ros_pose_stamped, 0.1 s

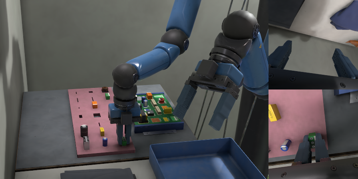R 531 -18 30, 0 0 -100, -93 36 0, 14. L 607 379 315, 65 20 -73, -7 98 20, 94. Base. Camera 1129 908 700, -52 -75 -41, -83 55 3
right_pose: {position: {x: 0.5311, y: -0.0182, z: 0.0296}, orientation: {x: -0.565, y: 0.825, z: 0.000, w: 0.001}}
right_gripper: {position: 0.0142}
left_pose: {position: {x: 0.6067, y: 0.3794, z: 0.3148}, orientation: {x: 0.001, y: 0.931, z: 0.108, w: 0.349}}
left_gripper: {position: 0.0940}
base: {forward: 0.0000, left: 0.0000, turn_left: 0.000}

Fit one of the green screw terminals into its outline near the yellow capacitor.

right_pose: {position: {x: 0.5281, y: -0.0190, z: 0.0435}, orientation: {x: -0.565, y: 0.825, z: 0.000, w: 0.002}}
right_gripper: {position: 0.0104}
left_pose: {position: {x: 0.6066, y: 0.3793, z: 0.3149}, orientation: {x: 0.001, y: 0.931, z: 0.107, w: 0.350}}
